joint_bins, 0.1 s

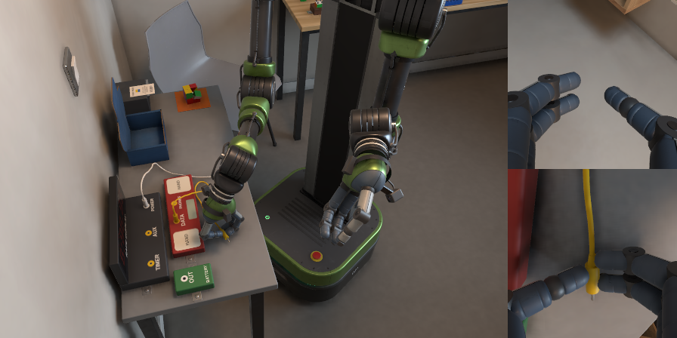R joints -37 15 87 -26 -72 -133, 537 70 7, 1 6 -100, -99 14 0, 5, tips 0 -11 127, 12 10 130, -12 11 130. L joints 21 0 144 -19 -50 -138, 543 407 362, 85 20 -49, 26 65 71, 23, tips 0 20 145, 12 -19 147, -12 -19 147. Torso joints 541. Base. Camera 929 609 979, -47 -49 -73, -71 70 -2

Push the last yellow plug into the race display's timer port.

128 130 137 129 118 123 0 128 128 128 128 128 128 128 128 128 128 128 128 128 128 128 46 128 128 128 128 128 128 128 128 128 128 128 128 128
